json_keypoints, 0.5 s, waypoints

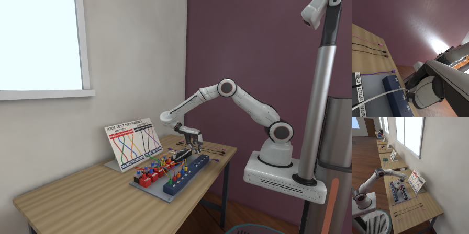R 499 65 111, -35 -2 -94, -76 -59 29, 0, tips 16 54 176, 28 79 179, 9 64 89, -14 61 79, -31 59 72. Base. Camera 69 1027 533, 52 -83 -19, -85 -53 2
{"arm": {"points": [540.3, 67.0, 223.9, 506.2, 71.0, 108.4, 491.1, 59.3, 114.2], "thumb": [16.2, 53.8, 176.1], "index": [27.6, 79.1, 178.9], "middle": [9.3, 64.5, 88.8], "ring": [-14.0, 61.3, 79.4], "little": [-31.0, 59.1, 71.9]}, "base": [0.0, 0.0, 0.000]}

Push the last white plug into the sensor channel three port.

{"arm": {"points": [497.6, 136.7, 219.0, 498.8, 78.6, 113.5, 479.2, 76.2, 116.6], "thumb": [24.7, 77.8, 168.0], "index": [27.8, 54.2, 168.1], "middle": [9.3, 63.8, 89.2], "ring": [-14.2, 60.9, 79.5], "little": [-30.2, 58.7, 72.3]}, "base": [0.0, -0.1, 0.000]}
